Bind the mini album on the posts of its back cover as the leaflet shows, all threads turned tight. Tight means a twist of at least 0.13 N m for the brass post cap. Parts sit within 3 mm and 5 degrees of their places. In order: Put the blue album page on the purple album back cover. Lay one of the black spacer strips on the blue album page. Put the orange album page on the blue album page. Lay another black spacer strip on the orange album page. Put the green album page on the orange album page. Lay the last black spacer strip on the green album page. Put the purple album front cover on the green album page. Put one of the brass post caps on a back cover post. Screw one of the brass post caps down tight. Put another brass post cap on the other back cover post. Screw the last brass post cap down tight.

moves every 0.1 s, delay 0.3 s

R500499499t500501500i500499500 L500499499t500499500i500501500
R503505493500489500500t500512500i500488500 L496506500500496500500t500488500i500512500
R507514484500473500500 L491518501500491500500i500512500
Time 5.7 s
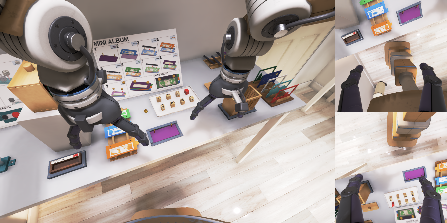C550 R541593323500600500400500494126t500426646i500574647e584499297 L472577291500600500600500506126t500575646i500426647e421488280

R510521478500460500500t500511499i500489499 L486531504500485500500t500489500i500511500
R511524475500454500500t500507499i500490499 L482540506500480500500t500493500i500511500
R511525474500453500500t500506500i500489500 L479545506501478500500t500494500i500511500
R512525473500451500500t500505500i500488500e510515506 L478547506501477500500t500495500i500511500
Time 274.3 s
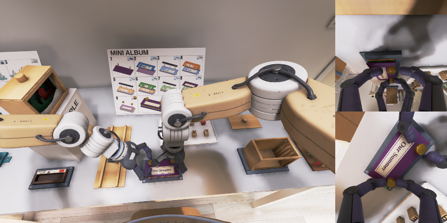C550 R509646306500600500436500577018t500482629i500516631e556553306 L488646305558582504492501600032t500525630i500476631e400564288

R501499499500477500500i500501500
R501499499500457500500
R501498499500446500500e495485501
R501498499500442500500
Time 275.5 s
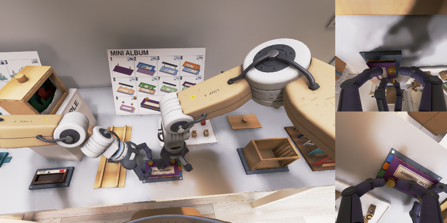C550 R509646306500600500421500439023t500480629i500520631e551543306 L488646305558582504492501600032t500525630i500476631e400564288

R501499499500443500500e499501500 Li500494505
R501499499500442500500e501502500 L500505498
R501499499500443500500
R501499499500443500500e500498499
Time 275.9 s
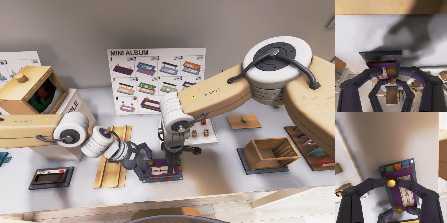C550 R509646307500600500490500400023t500480629i500520631e551542306 L488646305558582504492501600033t500525630i500475630e400564287

R501499499500442500500e502502500
R501499500500442501500e502502501
R501499499500442501500e501502501
R501499499500442500500e501502500
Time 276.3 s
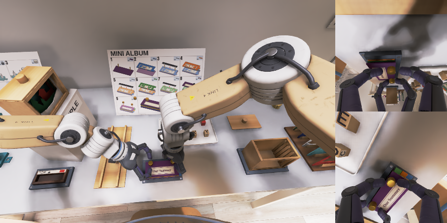C550 R509647306501600500566500425023t500480629i500520631e550542306 L488646305558582504492501600033t500525630i500475630e400565287

R501499499501444500500
R501499499500442500500e500498499 Li500494506
R501498499500442500500e502501500
R501499499500444500500e500502500
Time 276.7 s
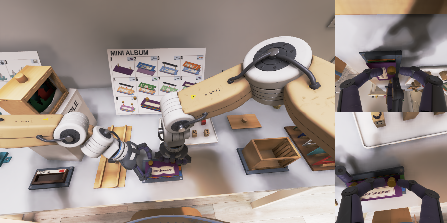C550 R508646306500600500600500497023t500480629i500520631e551542306 L488646305558582504492501600033t500525630i500476630e400564288

R501499499500443500500
R501499499500446500500
R501499499500464501500
hold
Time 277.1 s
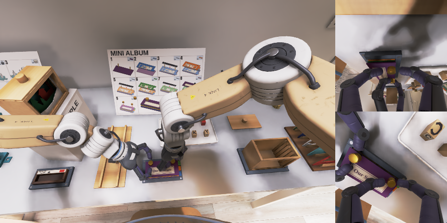C550 R509646306500600500571500571023t500480629i500520631e551542306 L488646305558582504492501600032t500525630i500476630e400565288

R502499500500498500500
hold
hold
hold
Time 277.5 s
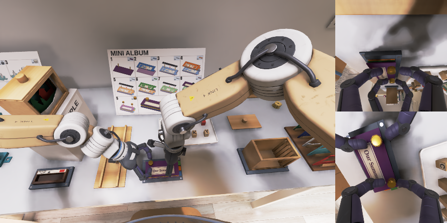C550 R508646306500600500526500597023t500480629i500520631e549539305 L488646305558582504492501600032t500525630i500476630e400565288

R501498499 L500504498
R502498499t500505501i500495500
R502498499 L500505498
Ri500495500
Rt500503500i500495500
Rt500499499i500498499
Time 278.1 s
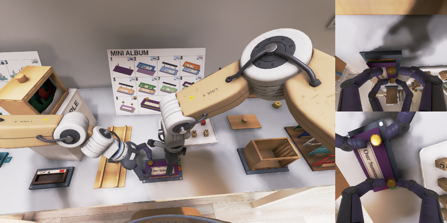C550 R509646306500600500526500597022t500481630i500519631e549539305 L488646305558582504492501600032t500525630i500476631e400564288

Rt500502497i500494496
Rt500505496i500490494
Rt500506496i500490494
R501498499500504500500t500507497i500489495 Li500494505
R501498499500523500500
R501498499500543500500
